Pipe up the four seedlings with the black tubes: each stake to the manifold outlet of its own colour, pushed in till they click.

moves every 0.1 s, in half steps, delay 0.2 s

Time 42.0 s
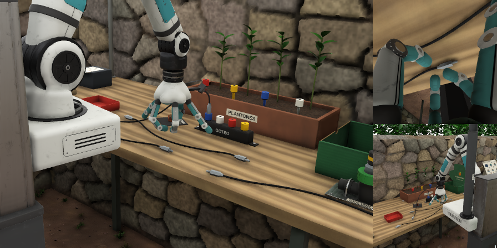C519 R494603543500600500458500409026t500479633i605466636m512517632r488517633l388463629e454460495

R486518482500508500500
R476532474500510500500
R472542468500512500500
R476542472502510500500
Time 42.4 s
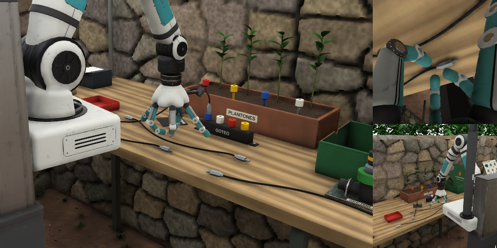C519 R492606541500600500454500411026t500479633i605466636m512517632r488517633l388463629e454460495

R486534482502508500500
R492524490500504500500
R496514494
hold
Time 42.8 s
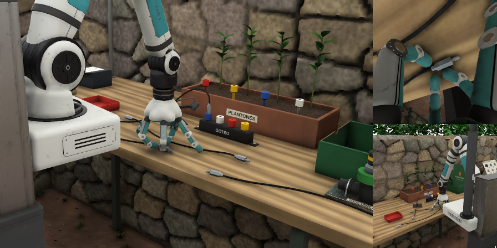C519 R488615536500600500448500415026t500479633i605466636m512517632r488517633l388463629e457462499

Ri506498495
Ri506498494
Ri506498494
Rt500502500i505498495m499499500r501498500
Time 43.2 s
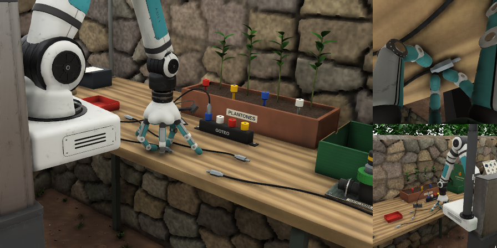C519 R488616536500600500448500414026t500479633i608465634m512517632r488517633l388463629e458463500

R500500498t500505500i504498496m497496500r503496500
Rt500505500
R500502498t500505500i503499497m497496500r503496500
Rt500505500m497496500r503496500
Rt500505500m497496500r503496500
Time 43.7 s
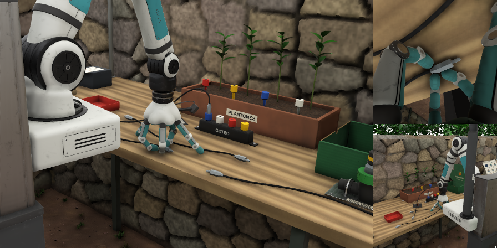C519 R488616536500600500448500414019t500483633i610464632m510515633r490514633l388463629e458463500

Rt500499500m501500500r503496500
Rr503496500
Rr503496500
Rr503496500
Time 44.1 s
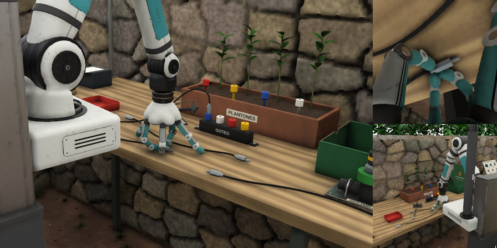C519 R488616536500600500448500415011t500487633i610464632m508513633r493510633l388463629e458463500

Rt500506496i501500499m497496497r502497497l502501502
Rt500511492i499501501m493492493r504494493l504502504
Rt500516488i496502504m491488490r506491489l506502505
Ri494502505r507490490l506502505
